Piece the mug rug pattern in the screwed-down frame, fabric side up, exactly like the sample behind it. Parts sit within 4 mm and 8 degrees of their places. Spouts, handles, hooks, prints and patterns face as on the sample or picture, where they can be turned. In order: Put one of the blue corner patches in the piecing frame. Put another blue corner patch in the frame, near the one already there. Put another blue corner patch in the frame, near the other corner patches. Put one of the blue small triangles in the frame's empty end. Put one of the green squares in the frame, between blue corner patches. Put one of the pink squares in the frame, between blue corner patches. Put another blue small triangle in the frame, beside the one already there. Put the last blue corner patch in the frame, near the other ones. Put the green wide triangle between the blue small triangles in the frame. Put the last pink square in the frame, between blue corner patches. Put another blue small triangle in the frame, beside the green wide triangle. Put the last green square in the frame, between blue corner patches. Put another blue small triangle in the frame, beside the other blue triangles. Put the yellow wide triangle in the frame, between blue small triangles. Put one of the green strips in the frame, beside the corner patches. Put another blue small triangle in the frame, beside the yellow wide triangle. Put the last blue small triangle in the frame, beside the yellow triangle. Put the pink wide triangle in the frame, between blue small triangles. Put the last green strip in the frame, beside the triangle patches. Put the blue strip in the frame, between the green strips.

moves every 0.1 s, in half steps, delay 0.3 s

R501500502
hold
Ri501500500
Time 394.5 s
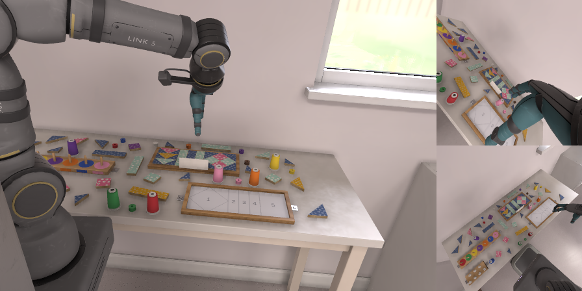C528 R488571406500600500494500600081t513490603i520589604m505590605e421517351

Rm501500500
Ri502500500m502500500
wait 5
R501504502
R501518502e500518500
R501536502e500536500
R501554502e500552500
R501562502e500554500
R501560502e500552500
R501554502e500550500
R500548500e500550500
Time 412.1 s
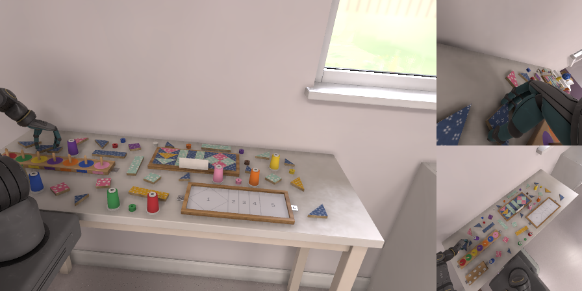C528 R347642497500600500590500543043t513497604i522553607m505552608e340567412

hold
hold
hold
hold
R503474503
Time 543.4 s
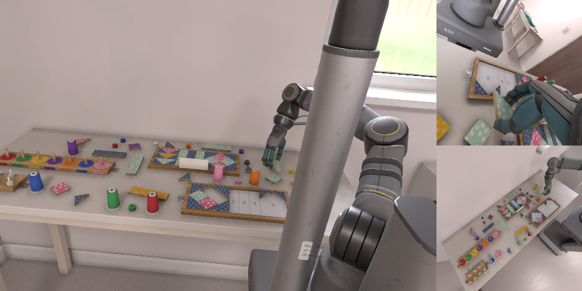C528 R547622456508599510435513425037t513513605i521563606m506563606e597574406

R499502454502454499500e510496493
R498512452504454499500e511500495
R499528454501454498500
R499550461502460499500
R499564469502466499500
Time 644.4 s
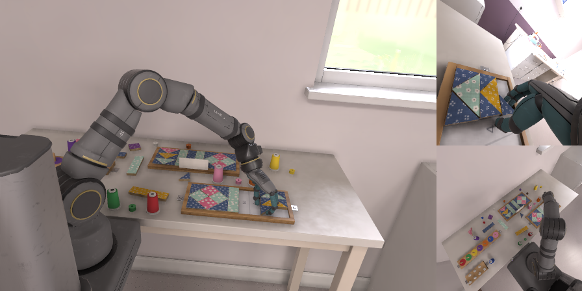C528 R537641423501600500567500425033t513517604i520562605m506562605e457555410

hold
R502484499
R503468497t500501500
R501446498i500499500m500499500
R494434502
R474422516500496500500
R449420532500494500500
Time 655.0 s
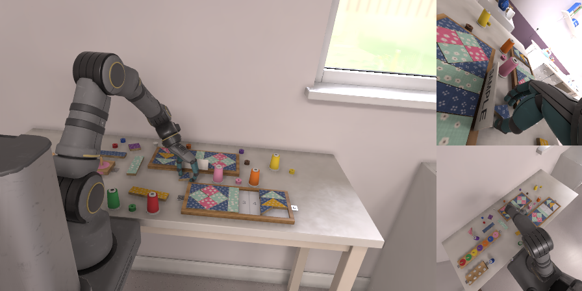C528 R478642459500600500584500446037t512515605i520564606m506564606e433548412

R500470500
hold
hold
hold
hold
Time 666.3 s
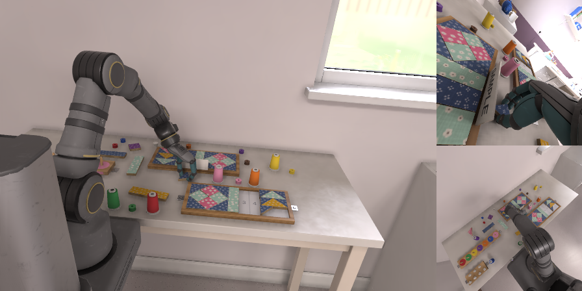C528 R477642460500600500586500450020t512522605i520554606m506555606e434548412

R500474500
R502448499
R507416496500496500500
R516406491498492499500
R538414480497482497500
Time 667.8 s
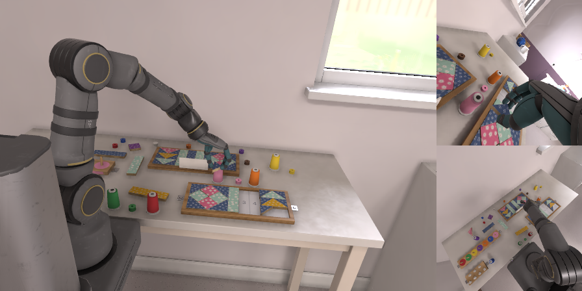C528 R502622447507600499599493489020t513523605i520555606m506555606e434539391

R586500453502458493500
R577500458503462495500
R571498464503466495500
R564500468503470495500
R560506469502472493500
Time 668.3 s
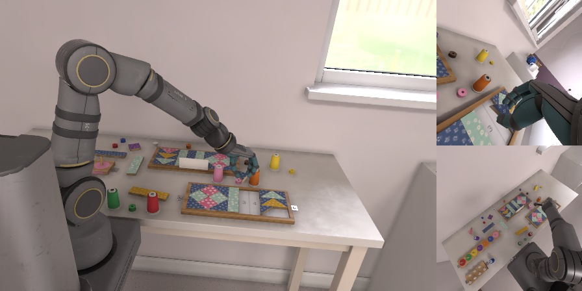C528 R521623437512599503597488521020t513523605i520555606m506555606e437539388

R555516469500474494500
R551522470501476496500
R558536470503472495500
R571554464505466494500
R574560461505466494500
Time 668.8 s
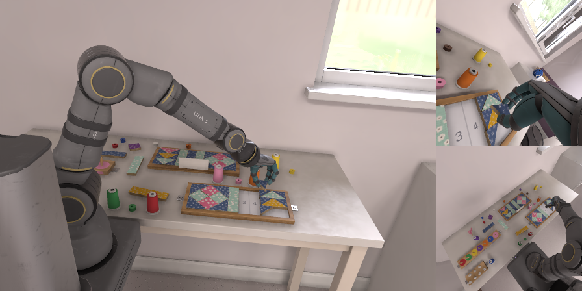C528 R537624429515599507588484544020t513523605i520555606m506555606e447541383

R563552466505472494500e582578406
R539534478503480497500e549558441
R518518490
hold
hold
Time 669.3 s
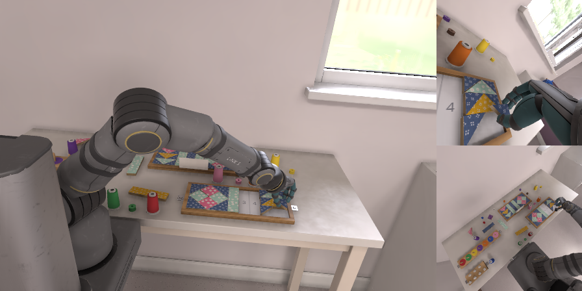C528 R551635421516598513576480562020t513523605i520555606m506555606e467553363

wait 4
R499500502
hold
hold
R499504502499500498500
R497508503
R496510501
R498510501
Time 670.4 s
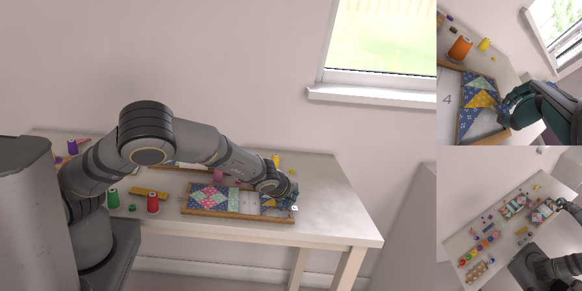C528 R552637421515598514574479564020t513523605i520555606m506555606e470557359

R500510500
R501510502
R499508502
R499504502t500501499
Rt500501500
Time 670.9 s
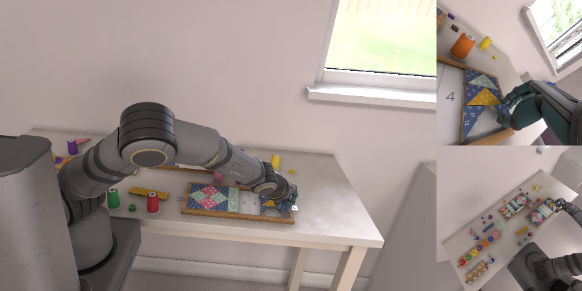C528 R552638421516598514574478564020t513523605i520555606m506555606e471558359

Rt500499500i500501500m500501500
Rt500499500i500502500m500502500
Rt500498500i500503500m500503500
Rt500497500i500503500m500503500
Rt500497500i500504500m500504500
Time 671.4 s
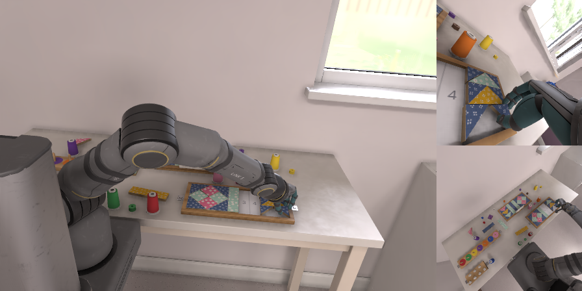C528 R552640421516598514573478564020t512522604i520555606m506555606e471558359

hold
Rm500501500
hold
hold
R502500506i500499500
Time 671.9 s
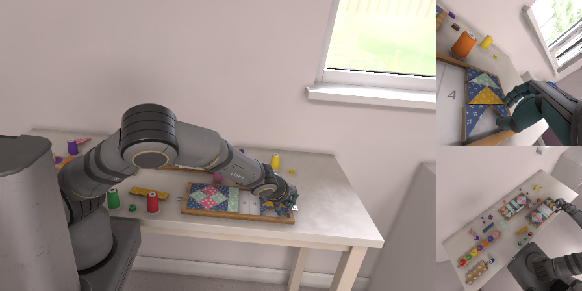C528 R552640421516598514573478564029t512519604i520561606m506561606e471558359

R503500510
R505500509
R506500507
hold
R503500503
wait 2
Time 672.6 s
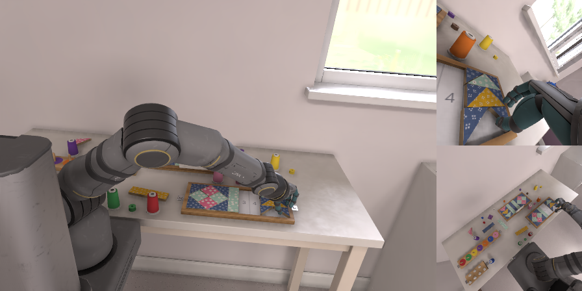C528 R553640422516598514573478564029t512519604i520560606m506560606e472559360

hold
hold
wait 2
R498484501
R496468499t500498500i500502500m500502500
R494446500t500493500i500508500m500507500
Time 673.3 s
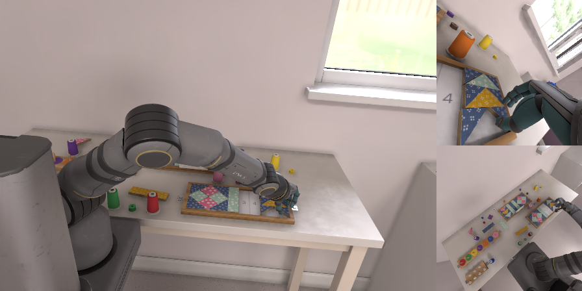C528 R553640422516598514574478564029t512518604i520560606m506560606e472559360

R491434505499498498500
R472426519500492500500
R446428537498482501500
R417448556499474502500
R399474568497468503500
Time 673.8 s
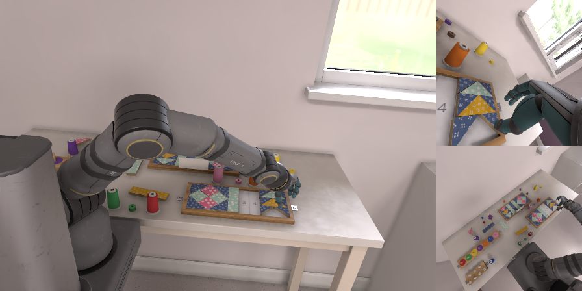C528 R552631422517598514573478565041t512513604i520567606m506566606e468555360

R389494575497464503500
R387500576497464503500
R387500576497464503500
R387500576497464503500
R388500578497464503500
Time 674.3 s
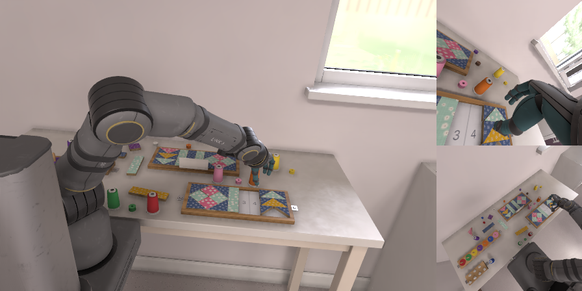C528 R535622433513598515560480577043t512512604i520568606m506567606e460549360

R388500578497464503500
R387500576497462503500
R387500576496462501500
R387500574498462501500
R384500573496464501500
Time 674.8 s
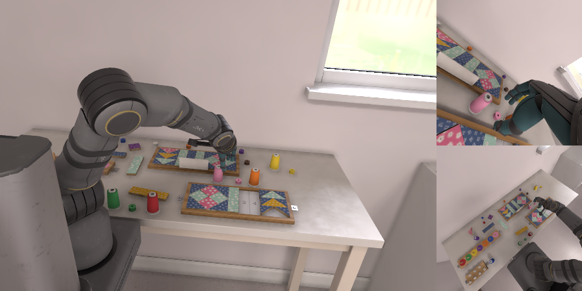C528 R507622452506599515535484592043t512512604i520568606m506567606e456546362

R383498569497464503500
R382498567496462501500
R379500564496462501500
R378500560496460501500
R374500555496460501500
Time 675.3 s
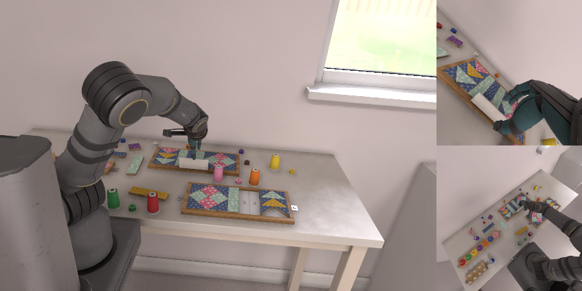C528 R481622467502599513507487599043t512512604i520568606m506567606e456545369

R376498552498460501500
R375500550498460499500
R375500550496460499500
R373500549496460499500
R373500549496462499500
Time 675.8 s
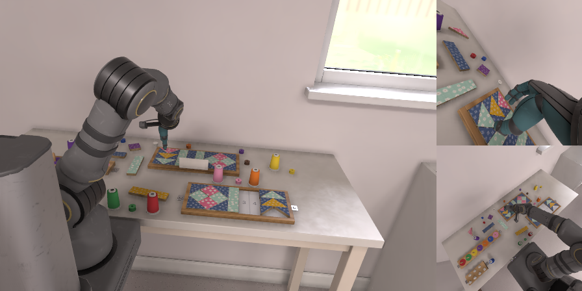C528 R456622479498599511480489597043t512512604i520568606m506567606e457545378

R373500549498462499500
R373500549498460499500
R373498549498460499500
R372500547498460499500
R370500548498460499500
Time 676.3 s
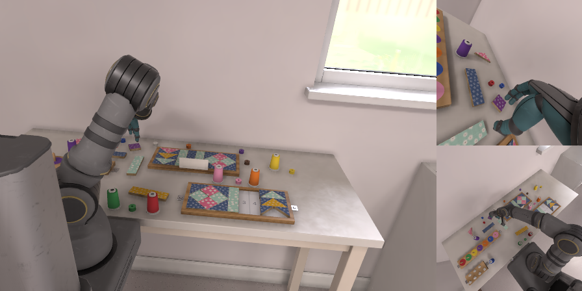C528 R426622490497600506450493586043t512512604i520568606m506567606e456547393

R370500548497460497500
R371498549497460497500
R373500549499460496500
R373508549499460498500
R376522546499462498500
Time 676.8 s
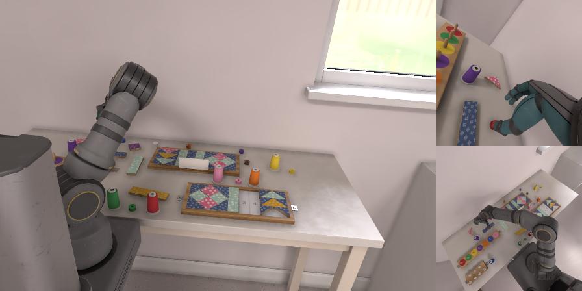C528 R397622501498600502426497567043t512512604i520568606m506567606e451555413

R389546540499466498500
R411562531499474498500
R448562520499484498500
R476546511
R495524504502498501500
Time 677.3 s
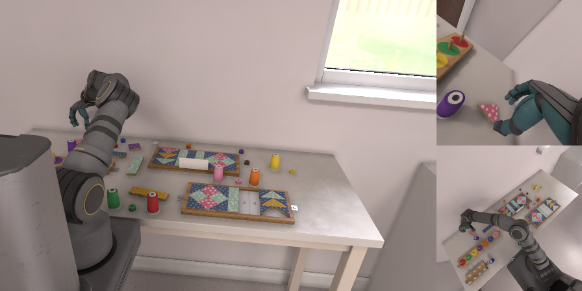C528 R370628511500600500409500542043t512512604i520568606m506567606e435571433

hold
hold
hold
hold
hold
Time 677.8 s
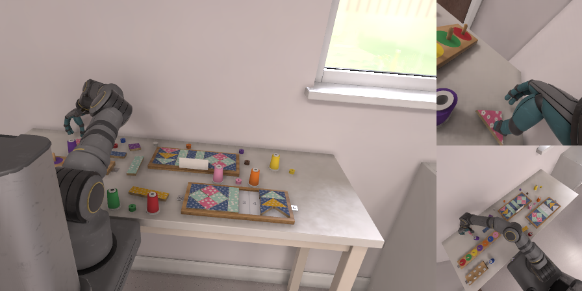C528 R365636513500600500407500538043t512512604i520568606m506567606e429579437

hold
R504498499
hold
R504498499
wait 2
R506502500500508500500
R511506501500516500500
R515514500500522500500
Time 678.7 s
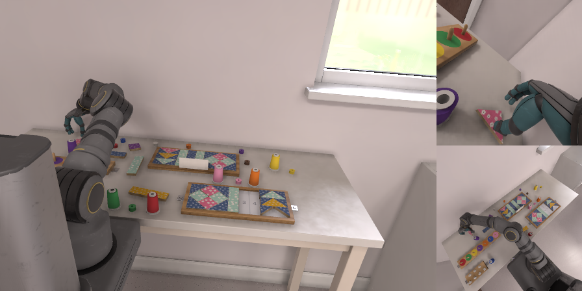C528 R366635512500600501407499538043t512512604i520568606m506567606e429579437

R513520500500522500500
R508526500500516500500
R504528501
R502522499
R502516499
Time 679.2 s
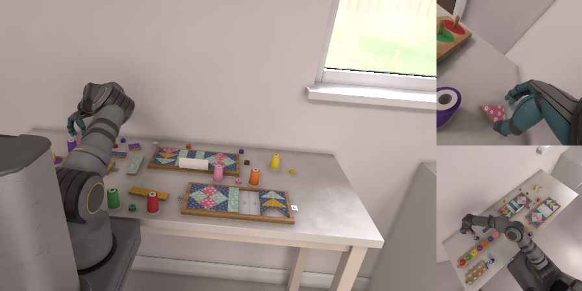C528 R368638513500600500413500549043t512512604i520568606m506567606e431576436

hold
hold
hold
Rt501506500i500495500m500494500
hold
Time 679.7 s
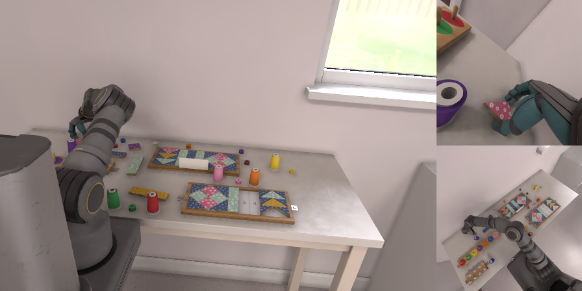C528 R368642513500600501414500551043t512512604i520568606m506567606e431577436

Ri500494500m500494500
Rt500504500i500493500m500494500
Rt500499500i500493500m500494500
Rt500502500i500498499m500498499
hold
hold
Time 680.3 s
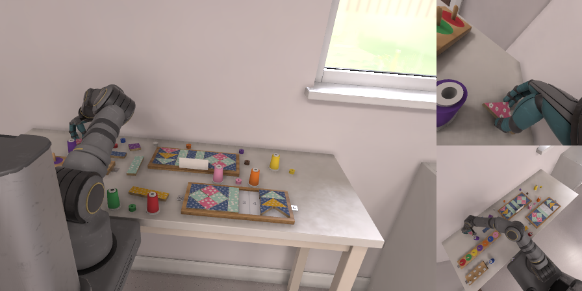C528 R368642513500600501414500551031t513516605i520561606m506560606e431577436

hold
Rt500504499
hold
hold
R502474499
R507446496500502500500e510480491
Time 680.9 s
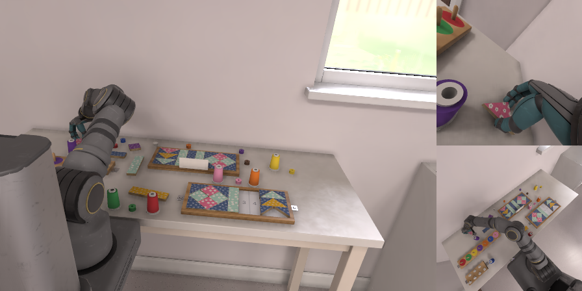C528 R368642513500600501414500551032t513516605i520560605m506560605e431577436

R531416484500506500500e527452473
R558406470500510500500
R587414455500514500500
R605434445501518502500
R616464440498520501500
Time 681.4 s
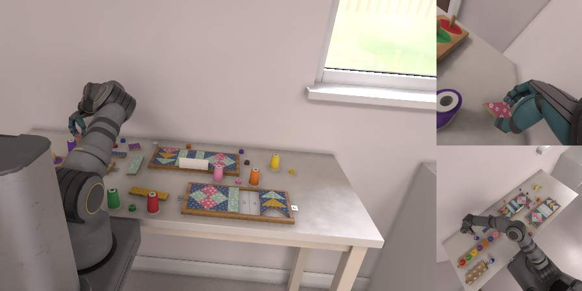C528 R369635512500600501414500552031t513516604i520561605m506560605e433573434

R619486439498522501500
R617498438498520501500
R617500438500520500500
R617500438500520500500
R618500439500520500500
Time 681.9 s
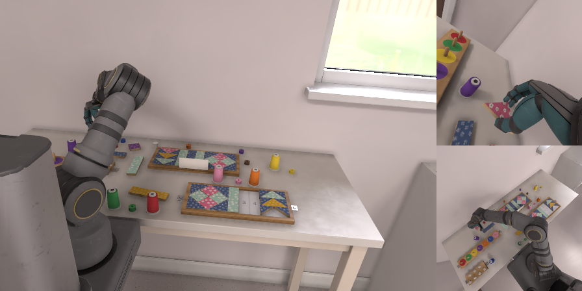C528 R391622501499600501422499563031t513516604i520561605m506560605e447557418

R619500439500520500500e538480411
R618500439500520500500
R618500439500522500500
R618500439499522502500
R618500439499522502500
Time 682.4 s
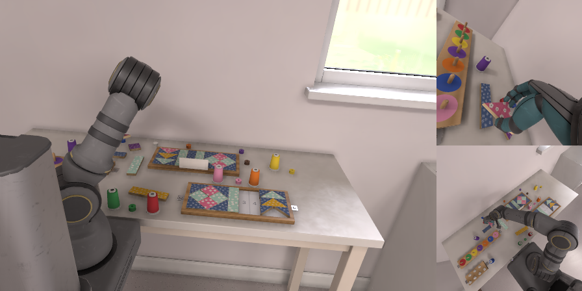C528 R417622487499600502433498574031t513516604i520561605m506560605e456549398

R618500439500520500500
R618500439500520500500
R618500439500520500500
R618500439500520500500
R618500439500520500500
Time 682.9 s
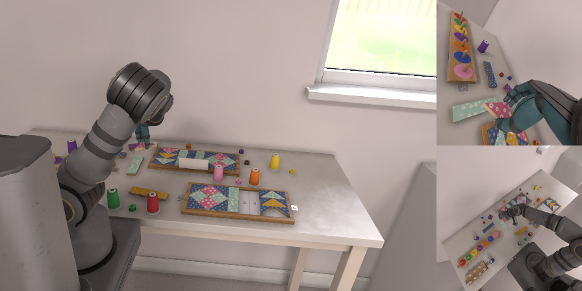C528 R442622473498600503446497584031t513516604i520561605m506560605e462548379

R616500440500520500500
R616500440500522500500
R616500440500522500500
R616500440499522498500
R616500440500520500500
